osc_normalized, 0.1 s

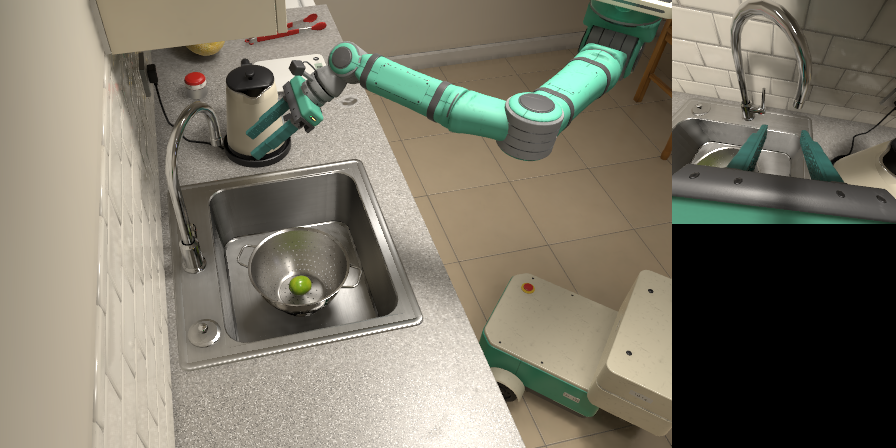R 644 585 1119, 55 56 -63, 72 -69 1, 60. Camera -79 1409 2018, 36 -58 -73, -85 -53 0

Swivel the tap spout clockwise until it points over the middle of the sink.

[0.104, 0.049, 0.035, 0.015, -0.006, -0.002, 0.06]
